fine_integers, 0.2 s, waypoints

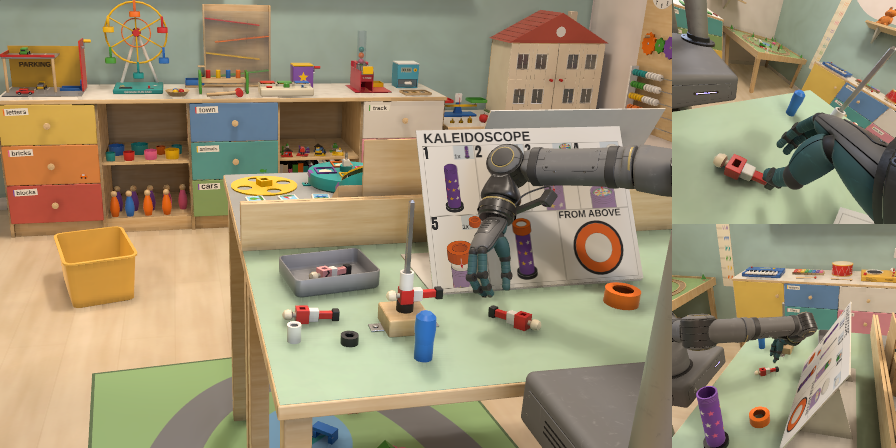R 397 132 60, -35 -17 -92, -45 89 0, 31, tips 13 17 105, 18 61 105, 3 61 105. Base. Camera -609 614 547, 92 -19 -34, -20 -98 3
39742,13182,5990,6319,-26736,1258,3144,1287,1720,10482,1760,6132,10529,349,6115,10536,0,0,0

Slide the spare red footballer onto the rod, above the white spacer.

38966,11272,5466,7689,-26361,1645,3163,1215,1612,10482,1764,6137,10527,352,6030,10529,30,-49,-5
